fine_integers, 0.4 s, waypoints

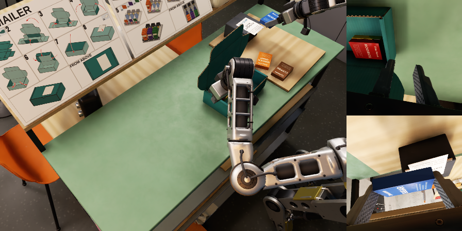R 551 -300 138, 68 -11 -72, 15 99 0, 84. L 481 214 152, 31 -14 -94, 27 96 -6, 30. Base. Camera 183 797 925, 38 -44 -81, -76 -65 0
55054,-29976,13842,1830,23695,-778,8435,48098,21358,15161,3621,27836,-1493,3001,0,0,0

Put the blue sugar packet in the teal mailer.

49418,-14804,12729,1224,23692,-553,7633,48084,21323,15138,3622,27832,-1493,3001,7,2,-1
